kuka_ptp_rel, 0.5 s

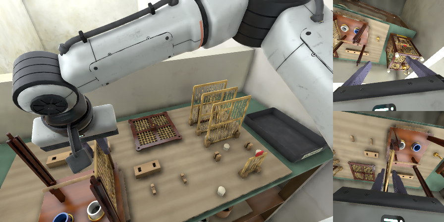R joints 119 8 -107 101 94 -74 96, 463 16 259, 37 -3 -93, 8 100 0, 28. L joints 142 82 -90 129 101 -114 65, 341 383 430, 47 18 -87, -35 94 0, 128. Torso joints 405. Base. Head -25 37. Camera 149 -37 588, 72 -34 -60, -42 -91 0

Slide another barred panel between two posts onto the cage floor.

R: PTP_REL {A1 1.74, A2 1.12, A3 2.49, A4 -0.92, A5 2.36, A6 -2.27, A7 -3.23}
